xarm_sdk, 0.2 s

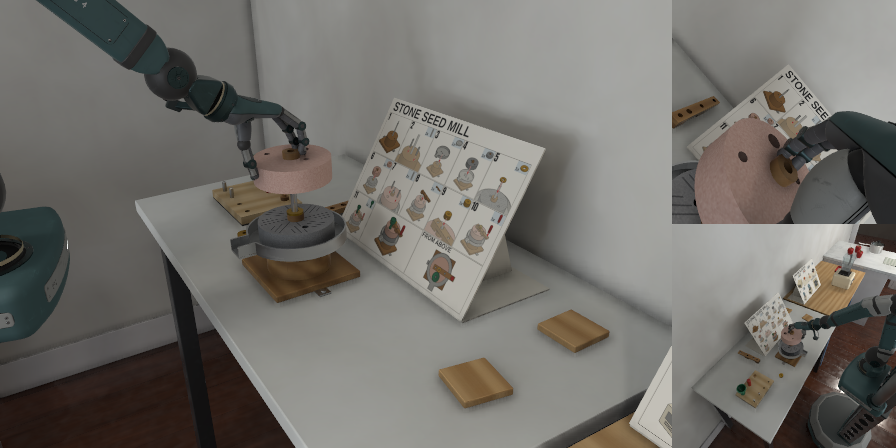R 513 143 232, 27 2 -96, 90 34 26, 79, tips 15 -1 125, 24 93 127, 6 93 126. Base. Camera 365 -887 579, 21 88 -42, 97 -25 -5
arm.set_servo_cartesian([512.8, 143.4, 231.5, 164.8, 4.1, 109.3])
arm.set_gripper_position(697)
arm.move_thumb(15.3, -0.6, 124.8)
arm.move_index(24.1, 93.2, 126.5)
arm.move_middle(5.7, 93.0, 126.1)
base.move(0.0, 0.0, 0.0)

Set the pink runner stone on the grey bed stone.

arm.set_servo_cartesian([511.3, 142.9, 226.5, 164.0, 4.1, 109.2])
arm.set_gripper_position(562)
arm.move_thumb(17.3, 40.1, 120.1)
arm.move_index(18.8, 73.2, 126.5)
arm.move_middle(9.2, 77.9, 124.1)
